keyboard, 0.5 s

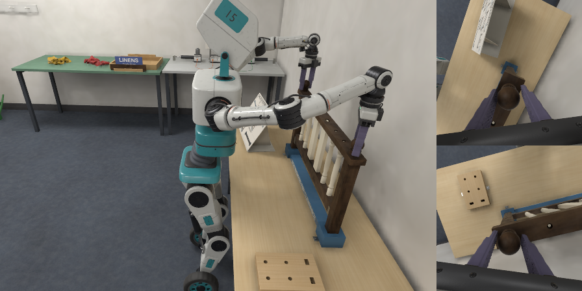R 508 498 887, 0 100 1, 39 -1 92, 55. L 517 498 1602, 0 100 0, 85 0 53, 55. Base. Camera 958, 1 49 87, 100 -3 0

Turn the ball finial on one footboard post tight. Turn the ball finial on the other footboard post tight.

R> f1 x40 L> f1 x40
